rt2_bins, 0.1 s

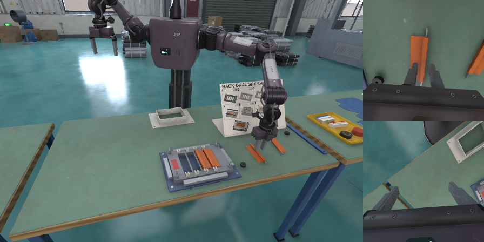R 344 -293 1213, 0 0 -100, 0 100 0, 110. L 424 556 841, 0 0 -100, -48 88 0, 25. Base. Camera 1224 345 1449, -82 -20 -54, -26 97 3

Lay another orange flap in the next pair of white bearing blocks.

0 128 128 128 128 128 128 0 128 128 125 128 128 128 197 128 128 128
